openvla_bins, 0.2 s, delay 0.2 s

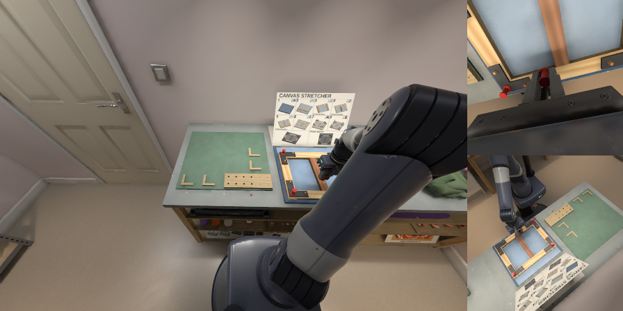R 391 92 675, -1 65 76, 100 2 0, 17. Base. Camera 682, 0 -65 -76

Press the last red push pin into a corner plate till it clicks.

166 135 123 128 128 128 0 128 128 128
